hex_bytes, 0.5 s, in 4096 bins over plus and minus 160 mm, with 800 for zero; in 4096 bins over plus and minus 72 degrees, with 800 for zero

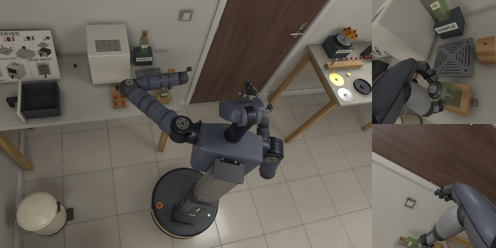R 556 1179 905, -82 -10 57, 56 11 82, 96, tips 15 -12 123, 21 106 124, 4 106 125, -13 107 122, -28 104 102. L 123 1353 988, 0 100 1, 78 1 -62, 42, tips 15 -18 124, 23 -75 125, 6 -75 126, -10 -40 66, -21 -39 60. Base. Camera 2351, 16 87 47, 98 -18 0

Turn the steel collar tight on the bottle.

8008008008008008000008008008008008008008008008008008008008008008007FA8038047FE7F6823CE48007AD7E980383B7F680082F7EA8008008007FD8017F2800800800
